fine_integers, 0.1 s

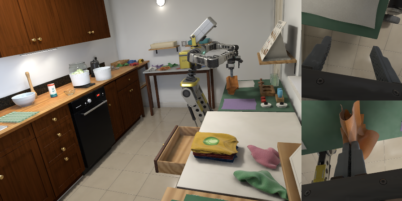R 383 -159 971, 0 2 -100, 3 -100 -2, 2. L 379 304 949, 0 -21 -98, -100 -1 0, 66. Base. Camera 567 -2294 1501, -41 86 -31, 91 39 -14
38273,-15923,97081,-31250,-508,60,181,37868,30355,94912,21165,-21025,2191,6600,0,0,0

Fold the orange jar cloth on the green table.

37275,-14632,97181,-31162,-512,59,0,37865,30347,94918,21165,-21026,2193,6600,0,0,0
